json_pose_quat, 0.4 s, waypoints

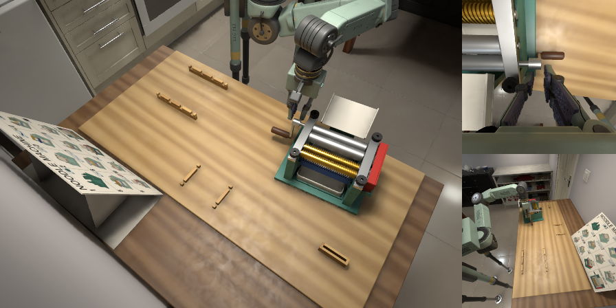R 603 145 137, 0 0 -100, -28 -96 0, 18. Base. Camera 1198 97 795, -53 -14 -83, -20 98 -3
{"arm": {"position": [0.603, 0.145, 0.137], "rotation": [0.001, 0.990, -0.142, 0.003], "gripper": 0.018}, "base": [0.000, 0.000, 0.000]}

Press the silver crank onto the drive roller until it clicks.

{"arm": {"position": [0.600, 0.132, 0.210], "rotation": [-0.001, 0.989, -0.148, -0.002], "gripper": 0.058}, "base": [0.000, -0.001, 0.000]}
